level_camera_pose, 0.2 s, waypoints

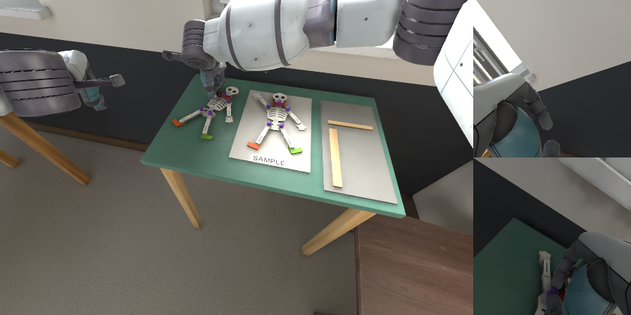R -79 451 617, 0 100 0, 29 0 96, 1, tips 24 43 133, 27 74 135, 9 55 81. L -371 325 443, -21 91 37, 44 42 -79, 8, tips 25 -38 133, 26 -79 136, 9 -54 93. Base. Camera 473, 0 81 59, 100 0 0
R480613404500600500529500596001t500500500i500500500m500500500 L407581361479591537544542421008t500500500i500500500m500500500 B500500500

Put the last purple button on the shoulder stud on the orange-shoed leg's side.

R480614404500600500529500596001t501503499i500497499 L407581361479591537544542421009
